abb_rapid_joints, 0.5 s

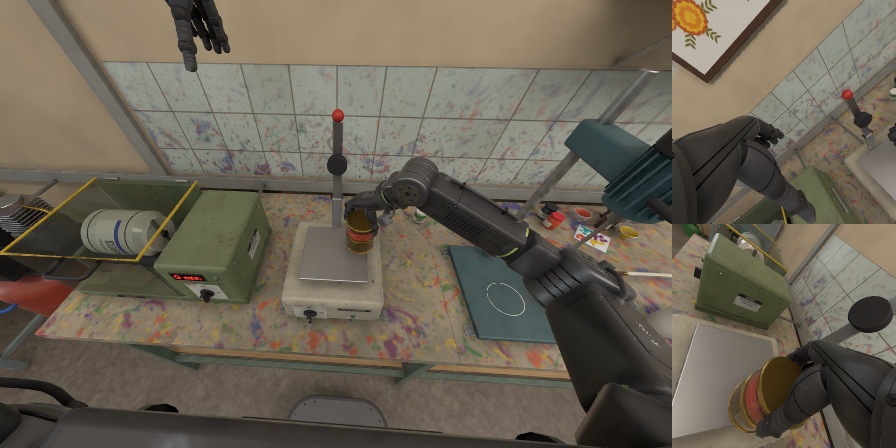R joints 61 33 -61 105 63 -70 10, 519 -36 257, 0 0 -100, 61 79 -1, 74, tips 12 -4 105, 17 83 105, 3 83 105, -11 79 102, -23 79 90. L joints -20 142 50 93 116 -73 42, 503 203 616, 0 0 -100, -100 0 0, 81, tips 13 10 103, 18 -89 104, 3 -90 105, -11 -90 102, -24 -88 86. Torso joints 872. Camera 133 5 690, 66 4 -75, 6 -100 0
T_ROB_R: MoveAbsJ [61.0,33.4,-61.4,105.2,62.6,-70.2,10.2], vmax, fine, tool0;
T_ROB_R: g_MoveTo 74.0;
T_ROB_R: Set_thumb [11.6,-3.7,104.6];
T_ROB_R: Set_index [17.5,83.2,105.5];
T_ROB_R: Set_middle [3.3,82.5,105.4];
T_ROB_R: Set_ring [-10.7,78.5,102.2];
T_ROB_R: Set_little [-23.2,78.7,90.4];
T_ROB_L: MoveAbsJ [-19.7,141.8,50.1,92.8,115.8,-72.7,41.6], vmax, fine, tool0;
T_ROB_L: g_MoveTo 80.6;
T_ROB_L: Set_thumb [12.6,10.3,103.3];
T_ROB_L: Set_index [17.8,-89.0,104.3];
T_ROB_L: Set_middle [3.3,-89.5,105.3];
T_ROB_L: Set_ring [-10.6,-90.1,102.1];
T_ROB_L: Set_little [-23.7,-87.9,85.7];
Set_torso [872.1];

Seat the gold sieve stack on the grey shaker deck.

T_ROB_R: MoveAbsJ [60.5,23.7,-65.1,97.7,64.9,-67.1,-1.2], vmax, fine, tool0;
T_ROB_R: g_MoveTo 59.1;
T_ROB_R: Set_thumb [11.5,27.3,105.6];
T_ROB_R: Set_index [17.5,67.2,108.5];
T_ROB_R: Set_middle [3.3,67.5,105.4];
T_ROB_R: Set_ring [-10.7,74.5,102.2];
T_ROB_R: Set_little [-23.2,78.7,90.5];
T_ROB_L: MoveAbsJ [-19.7,141.8,50.1,93.0,115.8,-72.7,41.7], vmax, fine, tool0;
